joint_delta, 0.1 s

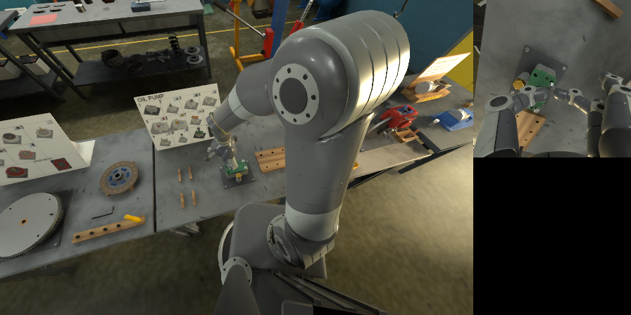R joints -36 17 5 128 -13 41 -14, 366 269 110, 0 0 -100, 68 73 0, 5, tips 0 -16 158, 30 95 176, 0 13 161, -30 99 175. Torso joints 758. Base. Head 8 60. Camera 6 166 790, 50 7 -87, 14 -99 0

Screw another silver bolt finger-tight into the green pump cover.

R499508500502502489505495t500506497i500500500m500491495r500500500 B500500500 E500500
